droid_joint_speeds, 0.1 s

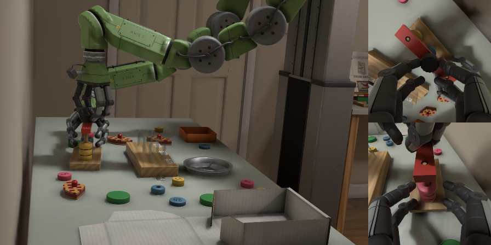R joints 5 17 26 34 88 -93 19, 597 -32 49, 17 83 -53, 98 -19 0, 47, tips 18 -32 147, 18 32 147, -18 32 147, -18 -32 146. L joints -19 31 17 60 53 -138 -163, 590 25 129, 0 0 -100, 58 -82 0, 25, tips 18 20 146, 18 -21 146, -18 -16 144, -18 17 144. Torso joints 714. Base. Camera 778 1387 418, -31 -93 -21, -95 30 7

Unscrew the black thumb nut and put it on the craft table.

[0.00, 0.00, 0.00, 0.00, 0.00, 0.00, 0.00, 0.62, 0.000, 0.000, 0.000, 0.000, 0.000, 0.000, 0.000, 0.000, 0.000, 0.000, 0.000, 0.000, -0.02, 0.03, 0.07, -0.15, -0.07, 0.09, 0.73, 0.93, 0.000, -0.026, -0.010, 0.000, 0.032, -0.014, 0.000, 0.030, -0.011, 0.000, -0.026, -0.011, 0.000, 0.000, 0.000, 0.00]
